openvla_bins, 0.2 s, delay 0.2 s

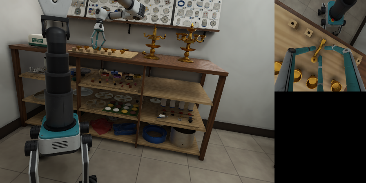R -341 -359 1446, -14 99 8, -98 -15 13, 37, tips 0 -25 199, 21 12 200, -21 12 199. Base. Camera 1016, 10 -94 -33

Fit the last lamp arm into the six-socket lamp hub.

128 128 128 128 128 128 40 128 132 128 124 126 128 131 126 128 128 128 128
